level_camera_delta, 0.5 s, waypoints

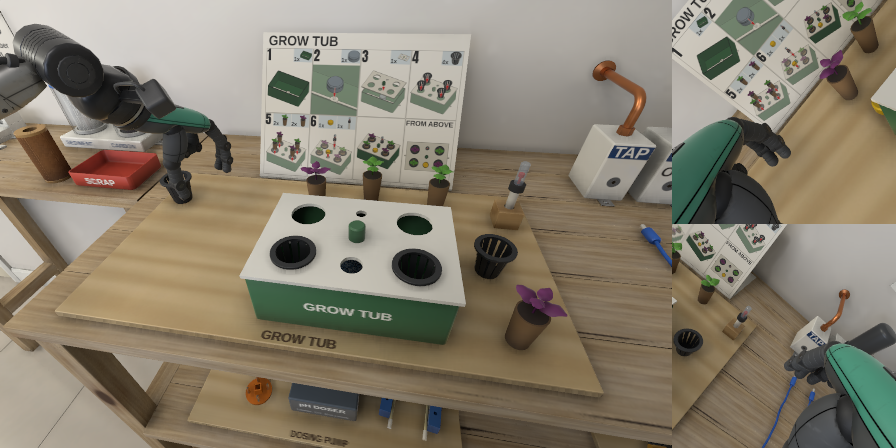R 358 99 191, 0 100 0, 10 0 100, 96, tips 15 -12 123, 21 106 124, 4 106 125, -13 107 122, -28 104 102. L -212 267 447, -1 100 6, -47 4 -88, 68, tips 15 -5 125, 24 -88 125, 6 -88 125, -10 -40 66, -22 -39 60. Base. Head 6 29. Camera 391, -1 63 77, 100 2 0

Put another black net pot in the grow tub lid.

R500500500 L391511603498465497501t500500499i500500500m500500500r500500500l500500500
